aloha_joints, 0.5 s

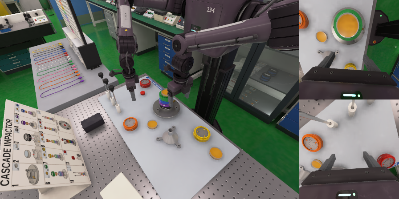R joints 106 24 -126 96 -59 11 6, 490 -125 103, 0 0 -100, -43 -90 0, 89. L joints 110 33 -119 126 -66 4 88, 357 110 147, -1 0 -100, -100 3 1, 91. Torso joints 762. Base. Camera 728 465 652, -36 -62 -70, -82 56 -7
[1.928, 0.569, -2.069, 2.199, -1.152, 0.073, 1.538, 0.83, 1.844, 0.427, -2.205, 1.673, -1.028, 0.196, 0.096, 0.81, 0.762, 0.000, 0.000, 0.000]

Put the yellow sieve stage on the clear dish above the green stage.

[1.804, 0.957, -2.192, 2.231, -1.144, -0.157, 1.166, 0.83, 1.844, 0.428, -2.205, 1.673, -1.028, 0.196, 0.096, 0.81, 0.762, 0.000, 0.000, 0.000]
